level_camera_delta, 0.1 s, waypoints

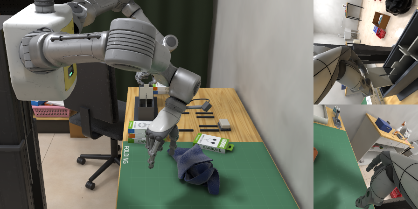R 31 622 940, -1 100 0, -70 -1 -72, 53, tips 11 4 134, 16 99 135, 7 47 80, -11 44 71. L -32 669 1624, 3 74 -67, 100 1 6, 7, tips 17 -35 123, 18 -68 124, 7 -48 73, -11 -45 64. Base. Camera 1636, 1 43 90, 100 -2 0

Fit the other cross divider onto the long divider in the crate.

R500500499500500500500t500500500i500499500m500500500r500500500 L500514501498500500493t500497499i500503499m500500499r500500500 B500499500
